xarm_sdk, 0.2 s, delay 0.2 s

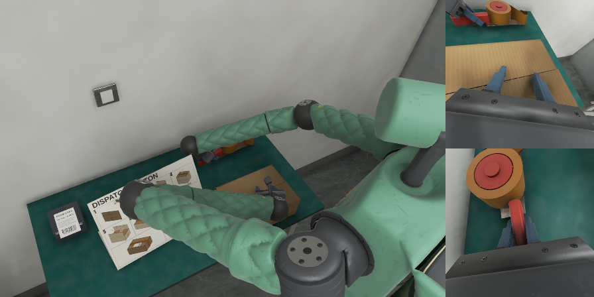R 829 -149 36, -2 -64 -77, -100 2 0, 22. L 504 -151 129, 65 -49 -58, -60 -80 0, 55. Base. Camera -5 591 1375, 48 -45 -75, -65 -76 5
right.set_servo_cartesian([828.8, -148.5, 36.4, 179.8, -39.6, -91.2])
right.set_gripper_position(169)
left.set_servo_cartesian([504.2, -151.4, 129.3, 180.0, -54.4, -36.6])
left.set_gripper_position(424)
base.move(0.0, 0.0, 0.0)

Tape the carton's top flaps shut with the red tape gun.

right.set_servo_cartesian([829.6, -135.8, 115.1, 179.9, -40.3, -91.3])
right.set_gripper_position(0)
left.set_servo_cartesian([503.9, -151.1, 125.1, 180.2, -53.9, -36.8])
